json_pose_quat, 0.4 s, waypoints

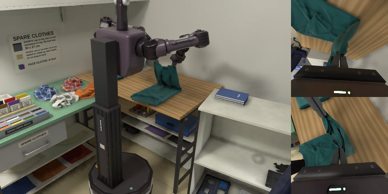R 534 -84 1047, 17 49 -85, 94 -33 -1, 4. L 531 77 1045, 17 -50 -85, 94 34 -1, 3. Base. Camera -1045 -1102 1661, 70 57 -43, 64 -77 2
{"right": {"position": [0.534, -0.084, 1.047], "rotation": [0.159, -0.786, -0.556, -0.219], "gripper": 0.004}, "left": {"position": [0.531, 0.077, 1.045], "rotation": [0.223, 0.552, 0.787, -0.160], "gripper": 0.003}, "base": [0.000, 0.000, 0.000]}

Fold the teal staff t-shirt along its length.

{"right": {"position": [0.536, -0.085, 1.045], "rotation": [0.162, -0.786, -0.556, -0.218], "gripper": 0.005}, "left": {"position": [0.533, 0.076, 1.044], "rotation": [0.220, 0.552, 0.788, -0.161], "gripper": 0.000}, "base": [-0.037, 0.000, 0.000]}
